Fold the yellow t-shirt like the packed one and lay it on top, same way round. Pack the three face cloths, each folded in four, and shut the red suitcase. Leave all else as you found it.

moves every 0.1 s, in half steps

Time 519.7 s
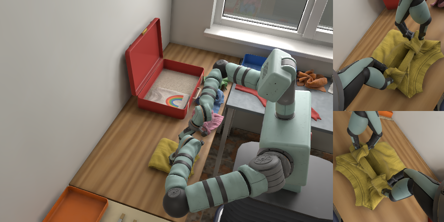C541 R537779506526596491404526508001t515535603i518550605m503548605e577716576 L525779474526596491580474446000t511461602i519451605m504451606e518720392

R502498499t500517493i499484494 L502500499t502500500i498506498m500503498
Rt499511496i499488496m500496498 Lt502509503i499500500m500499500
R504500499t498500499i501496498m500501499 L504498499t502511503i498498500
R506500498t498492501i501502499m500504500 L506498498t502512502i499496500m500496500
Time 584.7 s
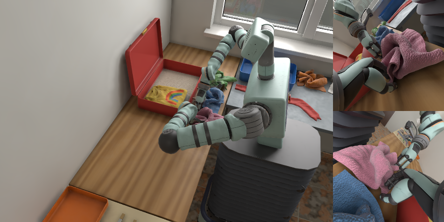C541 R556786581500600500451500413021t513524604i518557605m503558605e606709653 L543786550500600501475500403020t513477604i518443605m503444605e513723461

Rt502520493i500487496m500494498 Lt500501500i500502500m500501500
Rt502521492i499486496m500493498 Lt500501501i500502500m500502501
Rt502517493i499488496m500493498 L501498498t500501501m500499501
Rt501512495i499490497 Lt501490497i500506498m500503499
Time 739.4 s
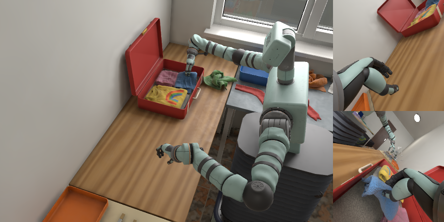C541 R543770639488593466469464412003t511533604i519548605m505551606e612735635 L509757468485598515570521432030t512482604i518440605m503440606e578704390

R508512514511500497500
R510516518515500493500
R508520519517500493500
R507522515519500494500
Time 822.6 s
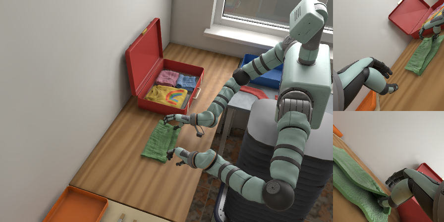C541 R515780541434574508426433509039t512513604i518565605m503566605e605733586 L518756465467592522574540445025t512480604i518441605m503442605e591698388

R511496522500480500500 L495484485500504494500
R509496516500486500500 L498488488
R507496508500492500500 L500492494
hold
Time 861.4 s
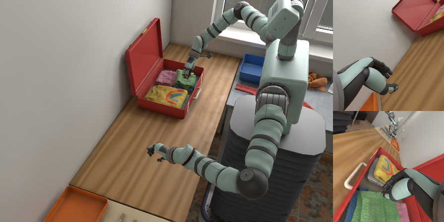C541 R540764627493599491439489422005t512531605i518548605m503548605e605672646 L499754468469592523574538444025t512480604i518441605m503442605e571692392

R489422499492530507500t500497500i500503500m500502500
R485420500492532507500t500495500i500505500m500505500
R481422499492532509500t500497500i500502500m500502500
R480424497492530509500t500497500i500503500m500503500
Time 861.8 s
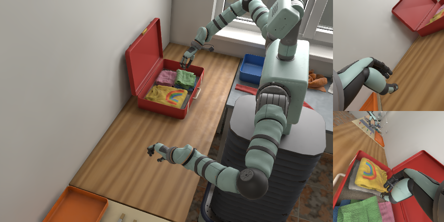C541 R536747627484598488422480440013t512526605i518552605m503552605e614662648 L499754468469592523574538444025t512480604i518441605m503442605e571692393

R479424500494530508500t500498500m500502500
R477426499497532509500
R472426498497532509500t500498500i500501500m500502500
R468426499497532509500m500501500
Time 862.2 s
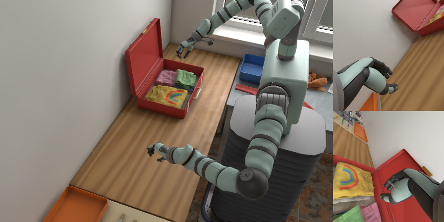C541 R530731627475596490412473462017t512524604i518554605m503554605e620654647 L499754468469592523574538444025t512480604i518441605m503442605e571692393

R466428500497532509500i500501500m500501500
R464430498497532511500
R462430499497530511500i500501500m500501500
R458434500497530509500
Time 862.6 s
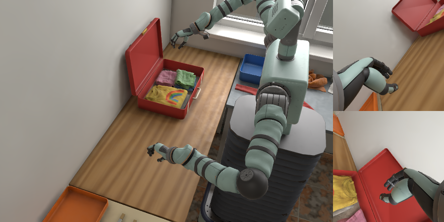C541 R521716627466594495407466484019t512524604i518555605m503555605e620646644 L499754468469592523574538444025t512480604i518441605m503442605e571692393

R456438501497532509500
R452438502498530509500
R449438503502528508500
R443440505502526508500e462482478
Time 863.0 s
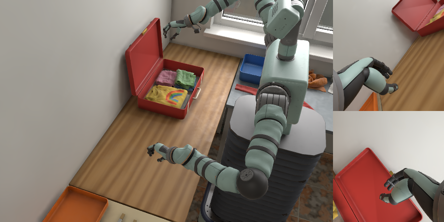C541 R509702628460592503408460506019t512524604i518555605m503556605e613638639 L499754468469592523574538444025t512480604i518441605m503442605e571692393

R439440506502526508500e459496483
R438450508502526508500e453502483
R434460511500524508500e444500475
R432480516500522506500
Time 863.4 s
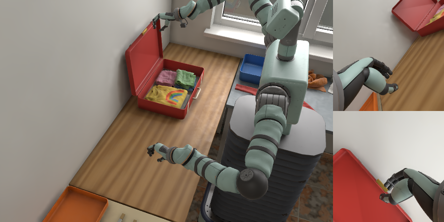C541 R494693630457590511413456523019t512524604i518555605m503556605e603637634 L499754468469592523574538444025t512480604i518441605m503442605e571692392

R432494516501518504500
R444504515503512503500
R460508514501508502500
R482504510
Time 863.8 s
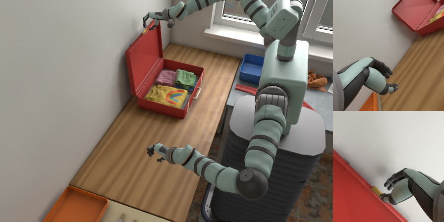C541 R483694633458589515416455530019t512524604i518555605m503556605e591639628 L499754468469592523574538444025t512480604i518441605m503442605e571692392

hold
R504498501
hold
hold
hold
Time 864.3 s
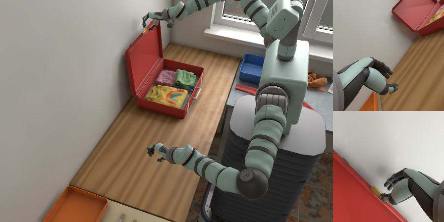C541 R483694634457589515416455530019t512524604i518555605m503556605e590640628 L499754468469592523574538444025t512480604i518441605m503442605e571692392

R501498502
hold
hold
hold
R501500502
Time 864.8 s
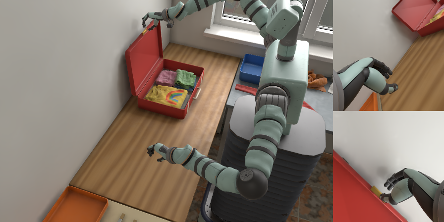C541 R482695634457589515416455530019t512524604i518555605m503556605e590640628 L499754468469592523574538444025t512480604i518441605m503442605e571692392

R498506501
R494510500
R494512500
R496514501
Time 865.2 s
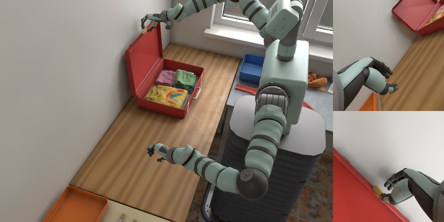C541 R481697634457589515416455530019t512524604i518555605m503556605e588642628 L499754468469592523574538444025t512480604i518441605m503442605e571692392

R499514502
R501516502
R502516499
R502512499
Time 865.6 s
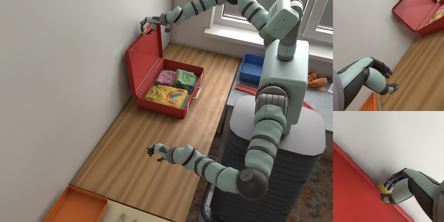C541 R480701634457589515416455530019t512524604i518555605m503556605e587645628 L499754468469592523574538444025t512480604i518441605m503442605e571692392

R504510501
hold
hold
hold
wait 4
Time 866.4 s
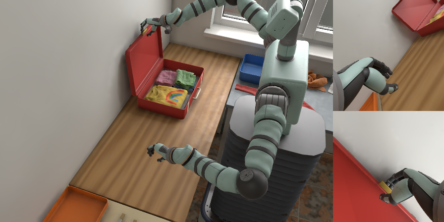C541 R480703634457589515416455530019t512524604i518556605m503556605e587646629 L499754468469592523574538444025t512480604i518441605m503442605e571692392

R510494497
R517494495t501500500i500499500m500499500
R524492495499500498500i500498500
R527492494t500501500i500501500m500498500
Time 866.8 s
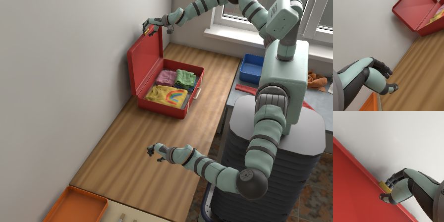C541 R483702633458590515416456530019t513524604i518555605m503556605e589645630 L499754468469592523574538444025t512480604i518441605m503442605e571692392

R531492491499500496500t500504499i500498499m500499499
R531492491t501509498i500496499m500497499
R528494489499500498500t501513496i500492498m500496498
R529496491499500498500
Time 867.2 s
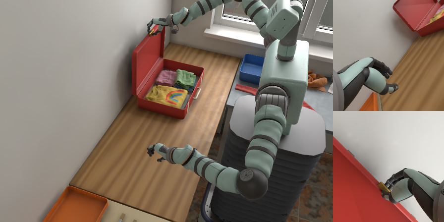C541 R489701630460590514415457530006t513533602i518551604m503552604e594643632 L499754468469592523574538444025t512480604i518441605m503442605e571692392

R531498491t501510497i499493498m500497499
R531498491499500498500t500505498i499495498
R531498491
R529498491499500498500t501505498i500494498m500497499
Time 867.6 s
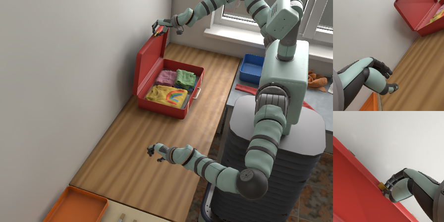C541 R496701628461591514414458530003t513535601i517550604m503551604e598642634 L499754468469592523574538444025t512480604i518441605m503442605e571692392

R529498491t501504499i500495499m500498500e513490502
R531498491t500503499i500496499
R531498491
R531500491t500501500i500498500
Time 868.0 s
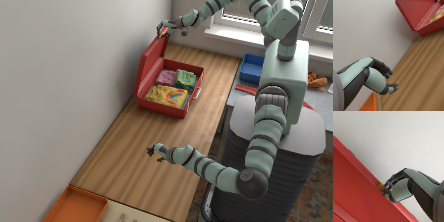C541 R502702626461591514414459530003t513534602i517550604m503550604e602640636 L499754468469592523574538444025t512480604i518441605m503442605e571692392

R531502491t500499501i500500501m500500501
R531502491t500498501i500501500m500501500
R529502491m500501500
R529504491501500502500t500498501m501500500
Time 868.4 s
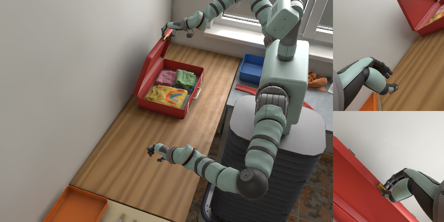C541 R508703624461591514414458530006t513532603i517551604m503551604e606641638 L499754468469592523574538444025t512480604i518441605m503442605e571692392

R529506491t500496501i500500501m500501501
R527508492501500502500t499494501i500501501
R523506493501500504500
R515502495
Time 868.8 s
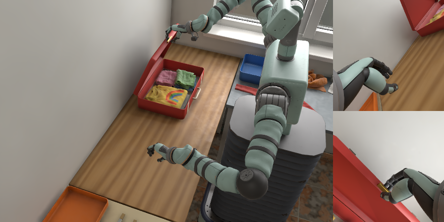C541 R513705622459590515415456530012t513527604i517552605m503552605e610643640 L499754468469592523574538444025t512480604i518441605m503442605e571692392

hold
hold
R508500498501500502500
R517504495501500504500
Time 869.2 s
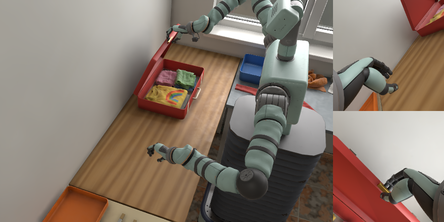C541 R514705622458589515416455530013t512526604i517552605m503552605e610643641 L499754468469592523574538444025t512480604i518441605m503442605e571692392

R525508494502500506500
R531512493503500510500
R533514490503500510500
R531514491503500510500
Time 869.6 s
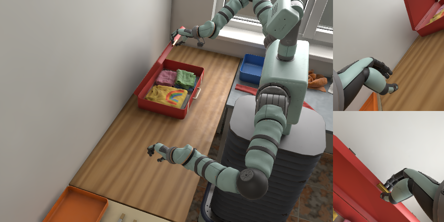C541 R520708620452586517419449529013t512526604i517552605m503552605e614647643 L499754468469592523574538444025t512480604i518441605m503442605e571692392

R528516489503500511500
R531516491504500513500
R531516491504500513500
R529518491506500513500
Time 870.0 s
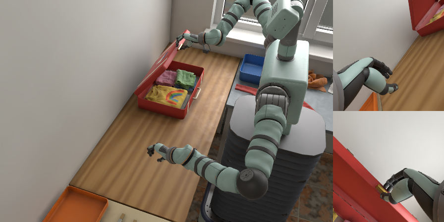C541 R526712618444580520424440527013t512526604i517552605m503552605e616652646 L499754468469592523574538444025t512480604i518441605m503442605e571692392

R529520491505500511500e495518504
R528520489503500511500
R528520489503500511500
R527520492503500511500
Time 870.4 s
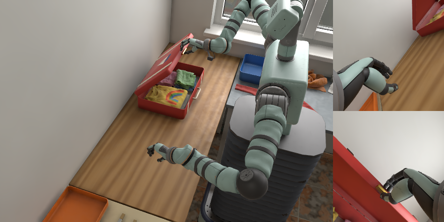C541 R531717616437574523430433525013t512526604i517552605m503552605e615657647 L499754468469592523574538444025t512480604i518441605m503442605e571692392

R527520492503500511500
R527520492504500513500
R524522491504500513500e500546508
R524524491503500511500t501501500
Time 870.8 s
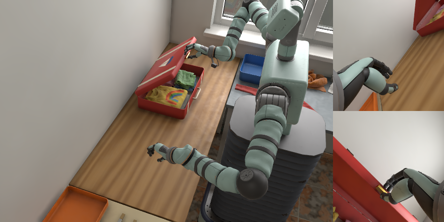C541 R537722614430567525437426523014t512526604i517552605m503552605e615665648 L499754468469592523574538444025t512480604i518441605m503442605e571692392

R525526493505500511500
R523526493505498511500e506548505
R521524494503500511500t500501500
R521524494503500511500
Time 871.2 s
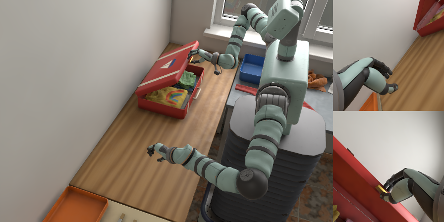C541 R541728612425560527443420520013t513526604i517552605m503552605e616676649 L499754468469592523574538444025t512480604i518441605m503442605e571692392

R521526494503500511500e509548502
R521526494503500511500e517554501
R517522495503500510500e512544498
R511514497502500506500e508530498
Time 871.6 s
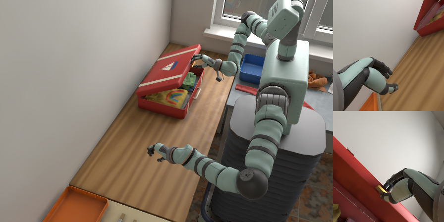C541 R545734611420554528449416518014t513526605i517552605m503552605e618686649 L499754468469592523574538444025t512480604i518441605m503442605e571692392

R506506498t500502500
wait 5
R501498502
hold
R500498500t500502499
hold
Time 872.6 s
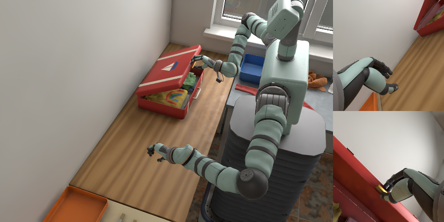C541 R545734611420553528450415518013t513526605i517552605m503552605e618688649 L499754468469592523574538444025t512480604i518441605m503442605e571692392

hold
R500498500501500502500t500501499i500502500m500502500
Rt500499500i501504500m500504500e506508500
R502498499501500502500i501505500m500505500
R504500501501500504500t500498500i501506500m501505500
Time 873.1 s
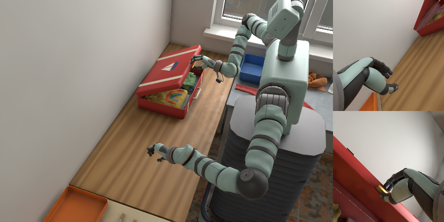C541 R545734611420552528451415518017t512525604i518554605m503555605e619689649 L499754468469592523574538444025t512480604i518441605m503442605e571692393

Rt500496500i500505500m500504500e506512498
R502502499502500501500t500496500i500502500m500502500
R502500499503500503500t500494500i499502500m500502500
R504500499t501495499m500502500
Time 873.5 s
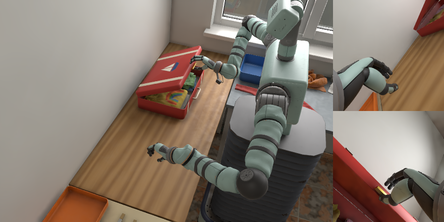C541 R545735611419550529453414516026t512520604i518559605m503558605e620691649 L499754468469592523574538444025t512480604i518441605m503442605e571692392

R504502499501500502500t501494499i500503500m500503500e508510500
R504504499501500502500m500503500
R506504500t501497500i500503500m500503500
R508508498501500502500
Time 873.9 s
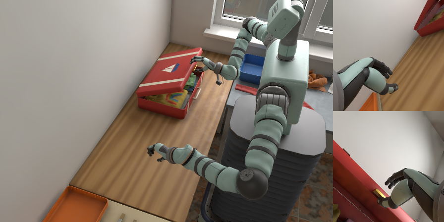C541 R546736611418549529454413516036t513513604i518561605m503562605e621693648 L499754468469592523574538444025t512480604i518441605m503442605e571692393

R510514497e510522497
R510520497t500501500e513526496
R511524497t500503500e507524494
R511528497t500503501
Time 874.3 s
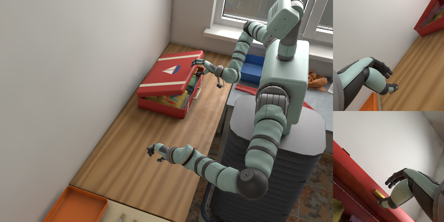C541 R547741610418549530454413516038t513512604i518563605m503563605e623698648 L499754468469592523574538444025t512480604i518441605m503442605e571692392

R510526497t500504501
R510526497e515528493
R510524497t499504500
R510524497
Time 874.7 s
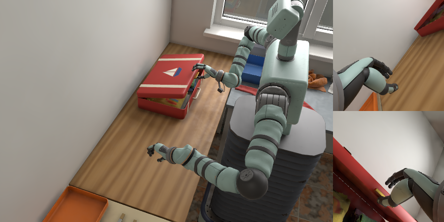C541 R549748609418549530454413516036t513514605i518563605m503563605e625704646 L499754468469592523574538444025t512480604i518441605m503442605e571692393

R508522498t499503500
R508524498
R506524498e510522493
R506524500t500502499e512522492
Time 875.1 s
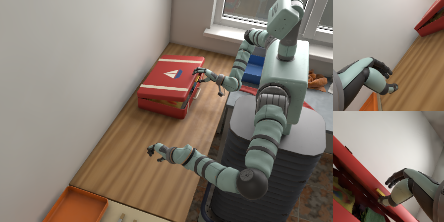C541 R550754609418549529454413516034t512516605i518563605m503563605e627709644 L499754468469592523574538444025t512480604i518441605m503442605e571692393

R506524500
R506522498
R504518499
R504514499
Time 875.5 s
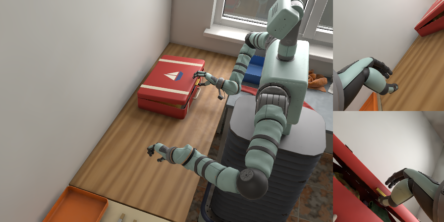C541 R551759609418548530454413516034t513517604i518563605m503563605e627712643 L499754468469592523574538444025t512480604i518441605m503442605e571692393

R504510499t500501500
R504508499
R502510499e511512495
R502508499t500501500e513514494
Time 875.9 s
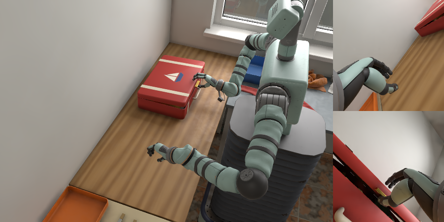C541 R551762609418549529454413516034t512516604i518563605m503563605e628715641 L499754468469592523574538444025t512480604i518441605m503442605e571692393

R504506501
R502506501t501500500
R502506499
R502506499t500499500
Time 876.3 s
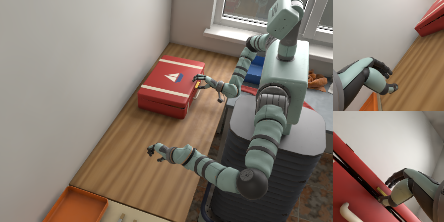C541 R552764609418549529454413516033t513517604i518563605m503563605e629716641 L499754468469592523574538444025t512480604i518441605m503442605e571692393

R502504499
R502502501
R501502502
hold
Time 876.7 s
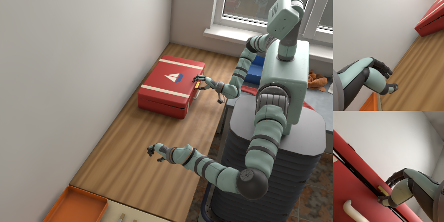C541 R552765609418549529454413516035t513516604i518563605m503563605e629717640 L499754468469592523574538444025t512480604i518441605m503442605e571692393

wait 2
R502500499
R502502499i500500501
R502504501i500499501
R501504502
